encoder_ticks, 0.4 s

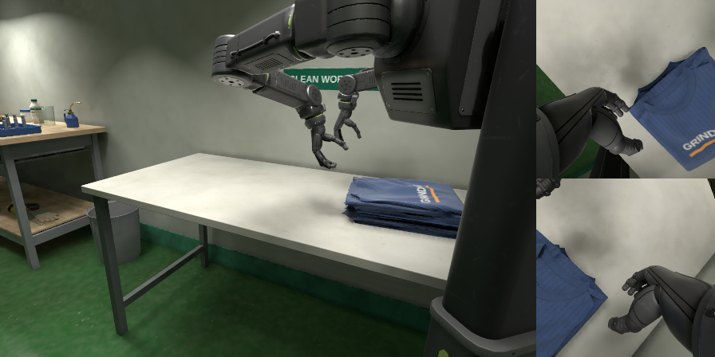R joints 86 16 -101 56 89 -75 -18, 605 -126 223, -24 -54 -81, 46 67 -58, 50, tips 13 8 104, 18 70 105, 3 70 105, -11 71 102, -24 72 92. L joints 81 33 -102 97 103 -63 112, 433 16 207, -50 -72 -48, -27 -39 88, 50, tips 12 -8 104, 18 -70 105, 3 -71 105, -11 -71 102, -23 -73 92. Torso joints 852. Base. Camera -371 468 408, 92 -26 -30, -26 -96 1
3025,2226,901,2684,3058,1197,1845,50,13,8,104,18,70,105,3,70,105,-11,71,102,-24,72,92,2968,2425,888,3147,3222,1332,3327,50,12,-8,104,18,-70,105,3,-71,105,-11,-71,102,-23,-73,92,852,0,0,2048

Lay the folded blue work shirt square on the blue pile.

3142,2260,806,2781,3157,1153,1881,49,13,8,104,18,71,105,3,71,105,-10,71,102,-23,72,92,3011,2443,928,3176,3285,1287,3333,50,13,-8,104,18,-70,105,3,-71,105,-11,-71,102,-23,-72,92,852,0,0,2048
